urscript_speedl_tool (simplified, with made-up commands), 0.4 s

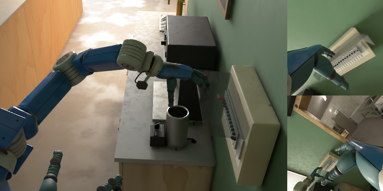R -93 444 414, 35 -8 93, 92 20 -33, 96, tips 15 -12 123, 21 106 124, 4 106 125. L 147 570 832, 38 92 5, -92 38 -12, 96, tips 15 12 123, 21 -106 124, 4 -106 125. Camera 2138, 1 56 83, 100 -2 0

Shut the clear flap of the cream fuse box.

right: speedl(in_tool([0.000, 0.000, -0.001, 0.00, 0.00, 0.00]), a=5)
right: rq_move(0)
right: set_thumb([0.000, 0.000, 0.000])
right: set_index([0.000, 0.000, 0.000])
right: set_middle([0.000, 0.000, 0.000])
left: speedl(in_tool([-0.006, 0.080, 0.134, 0.38, 0.00, 0.00]), a=5)
left: rq_move(0)
left: set_thumb([0.000, 0.000, 0.000])
left: set_index([0.000, 0.000, 0.000])
left: set_middle([0.000, 0.000, 0.000])
